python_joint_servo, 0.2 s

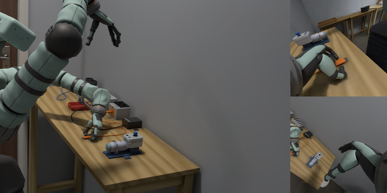R joints 162 61 -90 86 -110 119 -161, 456 -101 428, 0 0 -100, 100 0 0, 81, tips 13 -10 103, 18 89 104, 3 90 105. L joints 96 54 -86 83 -60 80 113, 494 86 -2, -50 -3 -86, -5 100 0, 17, tips 14 -19 90, 14 -60 91, 5 -37 62. Torso joints 143. Base. Camera -43 -1273 614, 49 83 -27, 87 -48 9
right.servo_j([2.828, 1.066, -1.572, 1.506, -1.918, 2.071, -2.813])
right.gripper.move(0.081)
right.move_thumb(0.013, -0.010, 0.103)
right.move_index(0.018, 0.089, 0.104)
right.move_middle(0.003, 0.090, 0.105)
left.servo_j([1.679, 0.943, -1.501, 1.440, -1.045, 1.390, 1.971])
left.gripper.move(0.017)
left.move_thumb(0.014, -0.019, 0.090)
left.move_index(0.014, -0.060, 0.091)
left.move_middle(0.005, -0.037, 0.062)
torso.move(0.143)
base.move(0.000, 0.000, 0.000)

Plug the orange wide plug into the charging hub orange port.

right.servo_j([2.828, 1.064, -1.573, 1.504, -1.919, 2.072, -2.815])
left.servo_j([1.676, 0.943, -1.502, 1.440, -1.046, 1.388, 1.970])
left.gripper.move(0.011)
left.move_thumb(0.014, -0.024, 0.090)
left.move_index(0.014, -0.055, 0.091)
left.move_middle(0.005, -0.036, 0.061)
